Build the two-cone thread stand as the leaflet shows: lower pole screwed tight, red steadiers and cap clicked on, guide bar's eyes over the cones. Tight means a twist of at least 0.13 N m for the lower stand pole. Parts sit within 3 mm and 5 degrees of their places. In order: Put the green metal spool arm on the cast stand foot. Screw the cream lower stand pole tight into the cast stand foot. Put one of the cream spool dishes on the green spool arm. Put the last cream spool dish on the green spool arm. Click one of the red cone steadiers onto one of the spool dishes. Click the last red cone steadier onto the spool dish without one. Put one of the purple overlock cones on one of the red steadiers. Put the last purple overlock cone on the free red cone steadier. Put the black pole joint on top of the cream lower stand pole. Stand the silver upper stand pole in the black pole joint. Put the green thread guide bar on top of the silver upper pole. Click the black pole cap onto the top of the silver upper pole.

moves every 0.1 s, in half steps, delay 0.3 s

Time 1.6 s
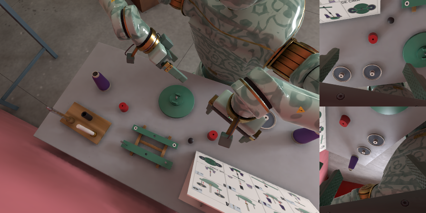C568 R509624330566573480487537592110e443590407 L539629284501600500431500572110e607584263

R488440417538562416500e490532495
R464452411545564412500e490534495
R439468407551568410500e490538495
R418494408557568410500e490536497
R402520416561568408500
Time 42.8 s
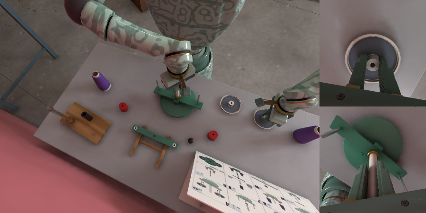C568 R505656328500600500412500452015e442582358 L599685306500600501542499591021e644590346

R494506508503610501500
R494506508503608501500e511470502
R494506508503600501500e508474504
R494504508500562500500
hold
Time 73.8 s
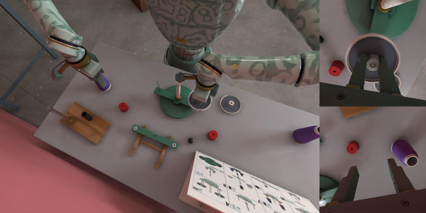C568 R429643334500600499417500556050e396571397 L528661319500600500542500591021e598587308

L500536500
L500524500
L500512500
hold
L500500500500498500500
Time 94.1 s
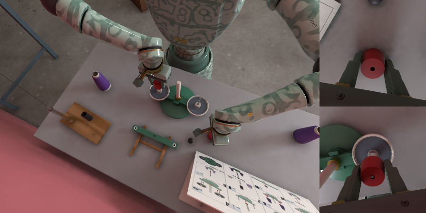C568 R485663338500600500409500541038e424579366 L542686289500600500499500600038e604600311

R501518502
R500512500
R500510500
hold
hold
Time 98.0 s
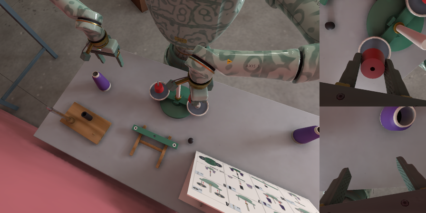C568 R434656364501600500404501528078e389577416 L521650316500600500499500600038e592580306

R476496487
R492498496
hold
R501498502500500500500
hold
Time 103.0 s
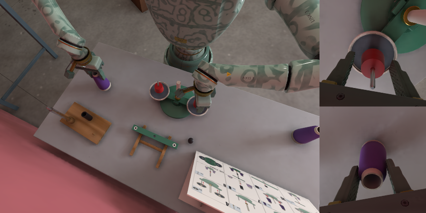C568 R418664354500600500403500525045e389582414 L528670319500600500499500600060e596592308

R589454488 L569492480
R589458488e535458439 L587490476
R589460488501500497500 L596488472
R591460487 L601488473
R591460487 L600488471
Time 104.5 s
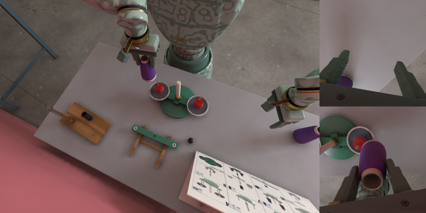C568 R477633344499600500403500525045e417555378 L590660301500600500499500600078e645588348

L598488472
L594490473
L588490473
L571490479
L550492486497500499500
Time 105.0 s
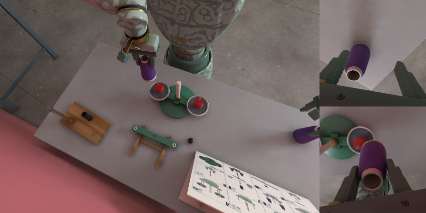C568 R477633344500600500403500525045e417556378 L620656292500600500499500600078e649588357

L525496493
L508498497
hold
hold
hold
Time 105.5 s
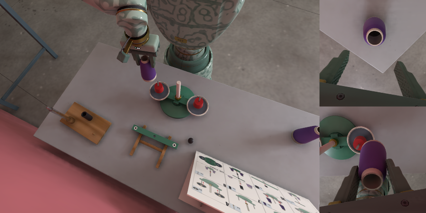C568 R477633344500600500403500525045e417556378 L637654287500600500499500600078e649588358

hold
R516498490 L485502499
R533502480 L471506497
R542518475 L462518494
R540534475 L460532495
R522554486499502498500 L474544499
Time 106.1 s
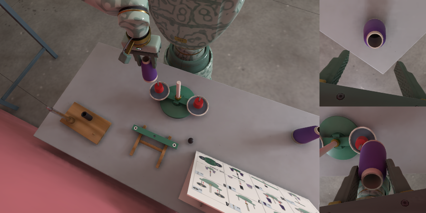C568 R479633342500600500403500525045e418556377 L635655287500600500499500600078e649588357

R507568495 L492548501
R501570502 L499540503
R501562502 L500528500500500500460
R501546502500500500500 L500514500500500500460
R499530503 L501502502500500500460
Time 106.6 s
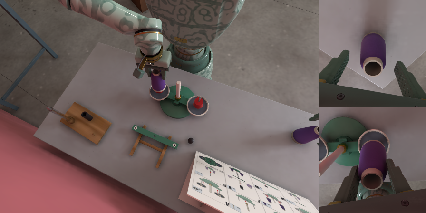C568 R485645338500600500403500525045e426563369 L628664286500600500499500600078e647588353

R499514503 L501498502500500500490
L500498500500500500490
L500498500500500500490
hold
hold
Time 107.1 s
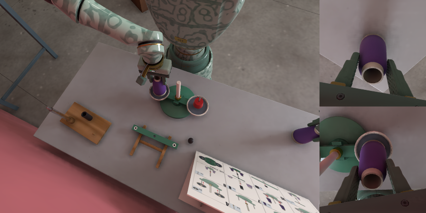C568 R485656338500600500403500525045e426570366 L629668286501600500499500600046e646588352

hold
R500498500
R500494500
R497494499
R497496499
R497500499
R500504500
hold
R501500502
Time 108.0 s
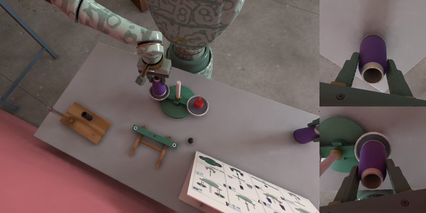C568 R485655338500600500403500525045e426570366 L629668286501600500499500600046e646588351

hold
hold
R501500502502500499521 L491484503
L477466506
L453456510e501502508
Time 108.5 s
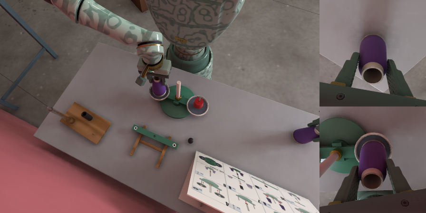C568 R485656338500600500403500525045e426570366 L629668286501600500499500600046e646588351

R498498501 L431456516e499502503
L417458519e497500491
R500496500 L407460520e491498482
R501488502 L404464521
R497480499 L404468521
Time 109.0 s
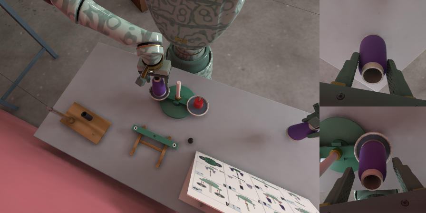C568 R485656338500600500403500525066e426571366 L617659288501600499499501600046e647588353

R488486485498502501500 L401470520
R477498466498504501490 L400472523
R462508448500506500500 L400472523
R448510438500508500500 L401472520
R438512433500510500500 L401472520e455482440
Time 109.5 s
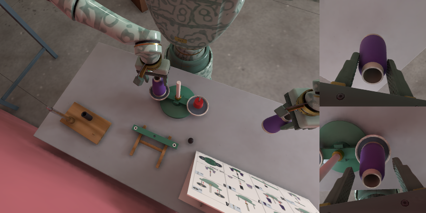C568 R484653336500600500403500526066e425569367 L593650293501600499499501600046e643587345

R430512434500512500500 L402472522
R424512440498512501500 L402472522
R419514446498510501500 L402472522
R416514454498510501500 L402472522
R412514461498512501500 L403472520
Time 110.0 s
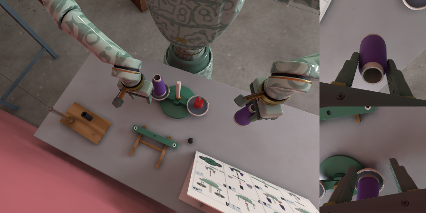C568 R467656318500600501406500535056e422575368 L563642300501600500499500600046e631583328

R407514471498512501500 L409472519501500502500
R405512478498510501500 L417474519
R404512487498510501500 L435478515
R405514496498510501500 L455482512
R406512504499510503500 L477490506
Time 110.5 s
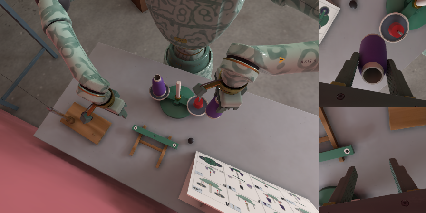C568 R442660308500600501410500544056e417582371 L536635305501600500499500600046e610577313

R406510510499510503500
R411510517498510501500
R419510522500510500500e475504526
R436508523501508502500 Le501490502
R457502515
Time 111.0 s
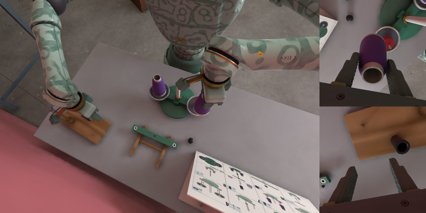C568 R419663308500600500414500551056e410587377 L528632307500600500499500600046e600573310

R478500510500502500500
R493500505500502500500
hold
hold
R504512501 L502498516
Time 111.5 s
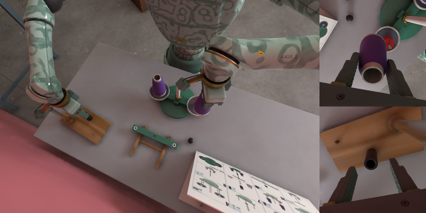C568 R404665313500600500417500557056e405588382 L528632307500600500499500600046e600572310

R508528499 L502502535
R506542500 L502508548
R502550499 L502516552
R502544499 L502536542
R501528502498500501460 L501554521
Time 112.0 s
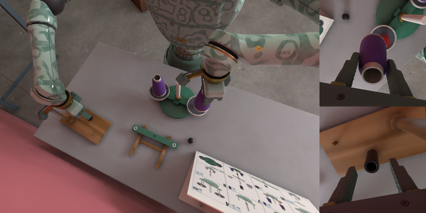C568 R405669313500600500418500557056e406590381 L528633312500600500499500600046e600572310

R501514502498500501460 L501562508
R500504500500500500460 L499564504
L500558500
L500548500
L500536500
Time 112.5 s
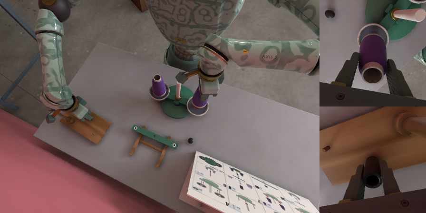C568 R405678313500600500418500557025e408596380 L528646319500600500499500600046e599578309

L500524500
hold
L501502502
hold
hold
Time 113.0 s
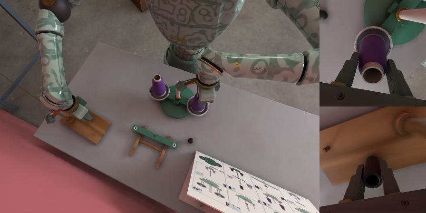C568 R405678312500600500418500557025e408596380 L528657319500600500499500600046e598586308

R501480502 L500500500500500500520
R501458502
R500432500 L500498500
R504416501
R529418504e491444510 L501498502
R556430510e496444506 L501498502
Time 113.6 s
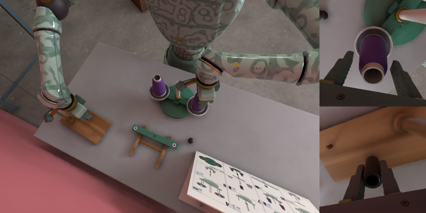C568 R405674313500600500417500556025e407593381 L528657319500600500499500600066e598586308

R577444513 L501488502
R588456515 L504478499
R595466517 L516480492
R599470516 L533488480500500500485
R599472516 L549488466
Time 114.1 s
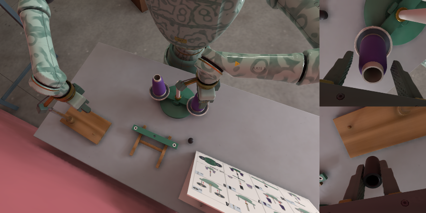C568 R415655314499600499418500557025e404580383 L528656319500600500499500600066e598585308

R599474516 L555484453
R599476516 L547482435
R599476516 L529474426
R597476516502500499500 L490470431
R595476517 L455472440
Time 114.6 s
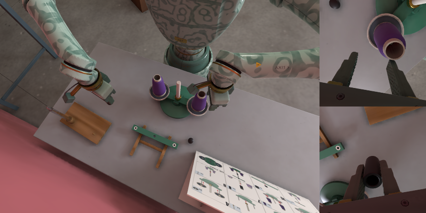C568 R442646318499600499418500557025e409571379 L538651312500600500499500600051e609583313

R595478515 L433478456
R596478515501498497500 L430482472500500500500
R597476516 L442488485
R595476517 L457492492
R591476517 L478496497
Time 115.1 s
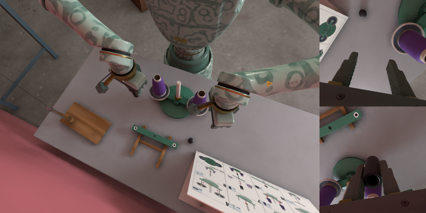C568 R466641321499600500418499557025e421564371 L535645295500600500499500600051e603581310

R581476514
R563482511
R543486508 L499498503
R520492503
R507498502
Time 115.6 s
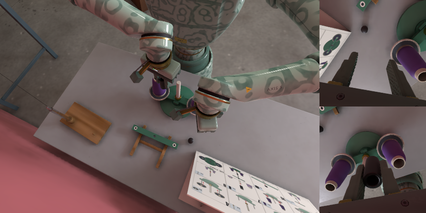C568 R492635324500600500418500557025e438558365 L524643291500600501499500600051e594580307

hold
hold
R513500508
R525504517
R527508516
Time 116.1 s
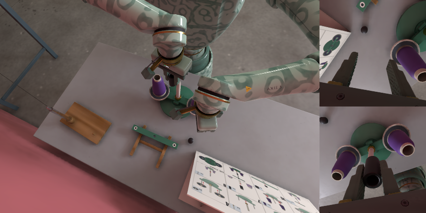C568 R500632325500600500418500557025e442557364 L523643292500600500499500600051e594580307

R519514512
R509514507
R503514503
R501514502
R500512500
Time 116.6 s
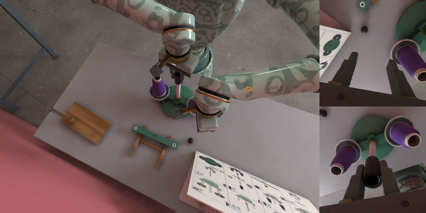C568 R505635328500600500418500557025e446557363 L523643292500600500499500600051e594580307

R501508502
hold
hold
hold
R501512502
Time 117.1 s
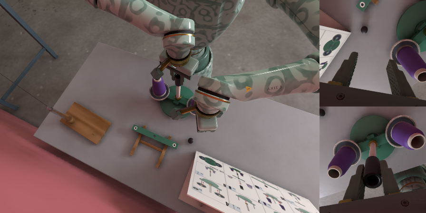C568 R505638328500600499418500557025e446559362 L523643292500600500499500600051e594580307

R501526502
R501526502
R501518502
R501508502
R501508502502500499500
hold
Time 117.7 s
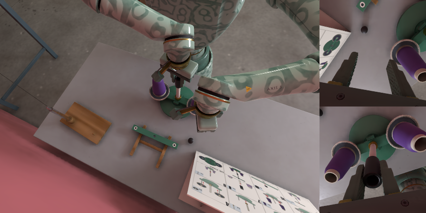C568 R505642328500600499417500557025e446561361 L523643292500600500499500600051e594580307

hold
R501504502
R501500502500500500521
hold
hold
hold
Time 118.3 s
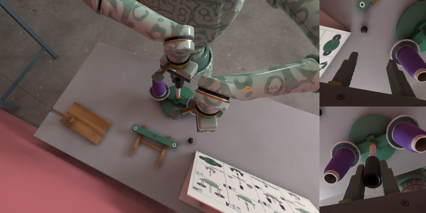C568 R505643328500600500418500557025e446561361 L523643292500600500499500600051e594580307

hold
R500498500
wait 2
R498496501
R499486503
R498480501
R485488495
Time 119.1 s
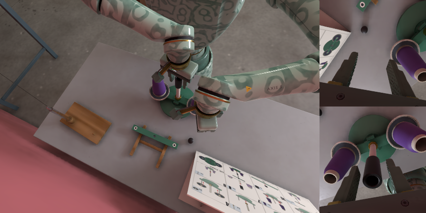C568 R505643328500600500418500557046e446561361 L523643292500600500499500600051e594580307

R469498485
R454506478
R441508472
R439508471
R441508472
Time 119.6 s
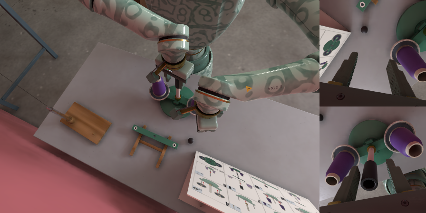C568 R501640326500600500418500557046e444560362 L523643292500600500499500600051e594580307

R454506478
R467504486
R485502493
R495500498
hold
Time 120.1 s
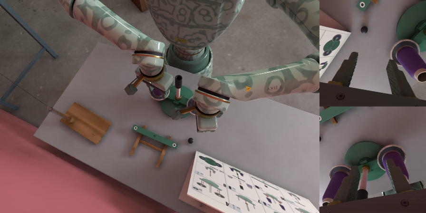C568 R486642319500600500418500557046e434564364 L523643292500600500499500600051e594580307

hold
B501496499
B503486498
B506473496
B508460494
B510450493
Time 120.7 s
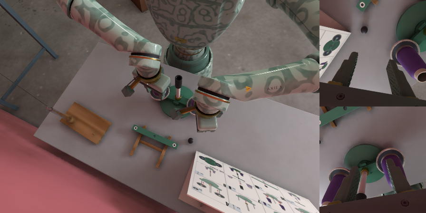C568 R484643318500600500418500557046e432565364 L523643292500600500499500600051e593580307

B511446493
B511445493
B511449493
B509458494
B506469495
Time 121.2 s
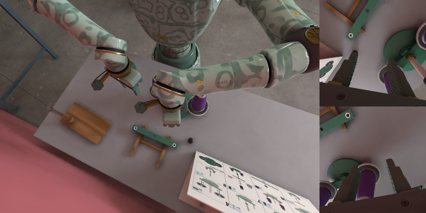C568 R458643325500600500419500559046e409565372 L497643297500600500502500600051e568580311

B503483497
hold
hold
hold
hold
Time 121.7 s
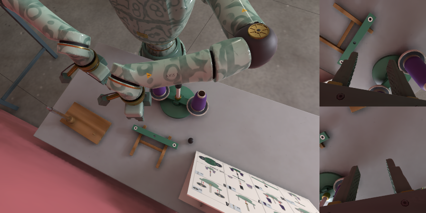C568 R436643331500600500420500560046e388565379 L474643303500600500504500600051e545580315

hold
hold
R497498499 L498500501
R481496494500498500500 L480506505500494506500
R462496488500496500504 L459512510500488513492
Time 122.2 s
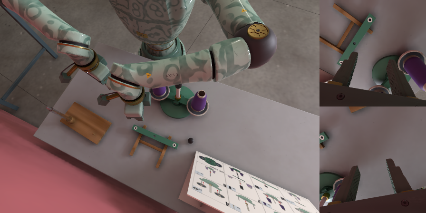C568 R436643331500600500420500560046e387565379 L474643303500600500504500600051e545580315

R439494477500494500500 L438520516500484517500
R419490469498492501500 L419528518498478524500
R408488467498490501500 L405530519497474529500
R403488465500490500500 L401530520496474529500
R400488463500492500500 L401532520494474530500
